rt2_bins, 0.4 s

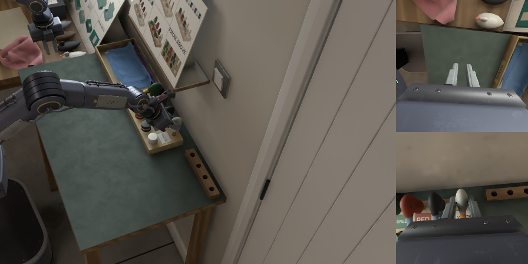R 709 -298 92, 64 -6 -76, -10 -99 0, 27. L 458 180 131, 9 -1 -100, 99 -9 9, 18. Base. Camera 93 -1202 1362, 40 50 -76, 85 -52 11

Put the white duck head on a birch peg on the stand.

0 128 128 122 128 128 128 206 128 128 128 128 128 128 213 128 128 128
